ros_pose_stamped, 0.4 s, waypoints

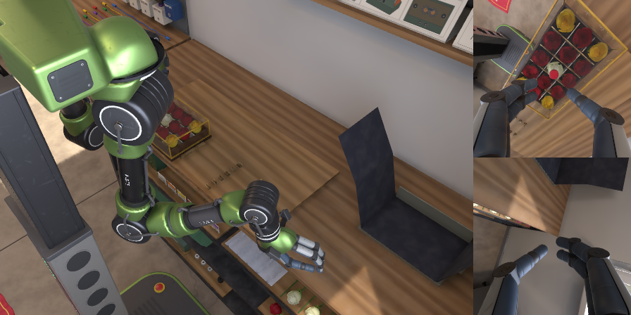R 281 -536 247, 42 -66 -62, 33 -52 79, 13, tips 0 -15 146, 12 14 146, -12 14 147. L 457 337 206, -8 -5 -100, 83 54 -9, 45, tips 0 32 146, 12 -30 146, -12 -30 146. Base. Camera -203 -835 1164, 46 53 -71, 74 -68 -3
right_pose: {position: {x: 0.2805, y: -0.5364, z: 0.2467}, orientation: {x: 0.863, y: 0.252, z: 0.122, w: 0.420}}
right_gripper: {position: 0.0125}
right_thumb: {thumb_x: 0.0000, thumb_y: -0.0154, thumb_z: 0.1457}
right_index: {index_x: 0.0115, index_y: 0.0145, index_z: 0.1463}
right_middle: {middle_x: -0.0115, middle_y: 0.0139, middle_z: 0.1467}
left_pose: {position: {x: 0.4572, y: 0.3367, z: 0.2062}, orientation: {x: -0.476, y: -0.878, z: 0.042, w: 0.021}}
left_gripper: {position: 0.0452}
left_thumb: {thumb_x: 0.0000, thumb_y: 0.0319, thumb_z: 0.1456}
left_index: {index_x: 0.0115, index_y: -0.0303, index_z: 0.1465}
left_middle: {middle_x: -0.0115, middle_y: -0.0304, middle_z: 0.1464}
base: {forward: 0.0000, left: 0.0000, turn_left: 0.000}

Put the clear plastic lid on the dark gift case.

finished: true
